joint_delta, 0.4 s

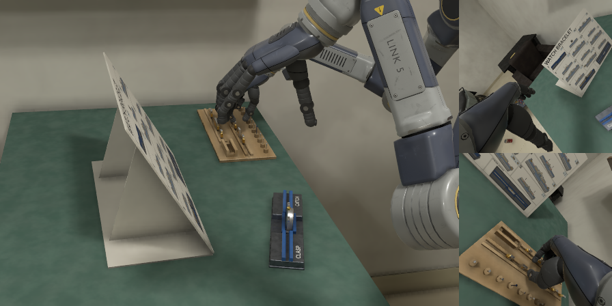R joints 53 36 -49 85 34 -70 -26, 563 -321 62, 7 -16 -98, 93 37 0, 7, tips 15 31 124, 15 63 126, 6 43 74, -10 40 66, -21 39 59. L joints 60 71 -35 111 62 -115 23, 437 321 342, 0 0 -100, -100 0 0, 96, tips 15 12 123, 21 -106 124, 4 -106 125, -13 -107 122, -28 -104 102. Torso joints 589. Base. Camera 370 1132 676, 13 -89 -44, -99 -16 3

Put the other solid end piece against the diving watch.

R502482496478498529478501t500500500i500501500m500500500r500500499l501500499 B500500500
